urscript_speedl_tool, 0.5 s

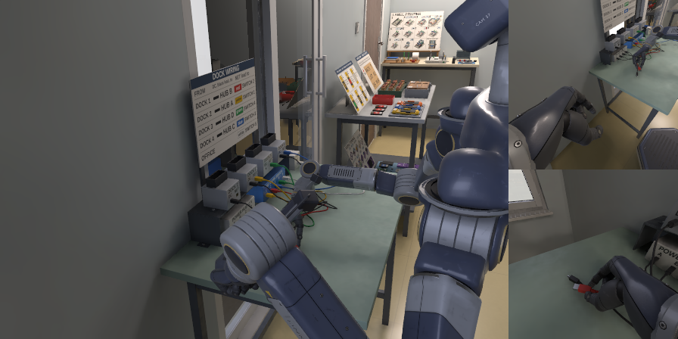R 78 685 1068, 14 82 -56, -97 -1 -25, 2, tips 15 33 124, 16 57 126, 6 44 66, -10 40 58, -22 40 53. L -12 441 555, 29 93 24, 64 1 -77, 15, tips 15 -26 124, 15 -68 126, 6 -43 74, -10 -40 66, -21 -39 59. Base. Camera 714, -2 38 92, 100 6 0

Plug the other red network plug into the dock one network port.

speedl(in_tool([0.092, -0.004, -0.171, -0.45, -0.01, 0.63]), a=5) # right
rq_move(255) # right
set_thumb([-0.002, -0.021, 0.012]) # right
set_index([-0.004, 0.020, 0.014]) # right
set_middle([0.000, 0.002, -0.004]) # right
set_ring([0.000, 0.004, -0.005]) # right
set_little([0.000, 0.001, -0.002]) # right
speedl(in_tool([0.000, 0.000, 0.000, 0.00, 0.00, 0.00]), a=5) # left
rq_move(217) # left
set_thumb([0.000, 0.000, 0.000]) # left
set_index([0.000, 0.000, 0.000]) # left
set_middle([0.000, 0.000, 0.000]) # left
set_ring([0.000, 0.000, 0.000]) # left
set_little([0.000, 0.000, 0.000]) # left
set_base([0.000, 0.000, 0.000])
